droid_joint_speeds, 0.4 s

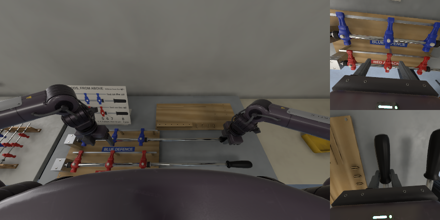R joints 83 76 -114 115 -63 -15 36, 347 -343 80, 0 -1 -100, -100 0 0, 29. L joints 106 77 -122 129 -80 -1 -39, 298 302 170, -15 -1 -99, 0 -100 1, 80. Torso joints 822. Base. Head 0 56. Camera 125 -3 713, 56 0 -83, 0 -100 0

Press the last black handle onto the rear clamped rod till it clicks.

[-0.01, 0.05, 0.00, -0.04, 0.02, 0.03, -0.09, 0.87, 0.00, -0.02, 0.00, 0.01, 0.00, 0.00, 0.03, 0.27, 0.000, 0.000, 0.002, 0.002, 0.00, 0.00]
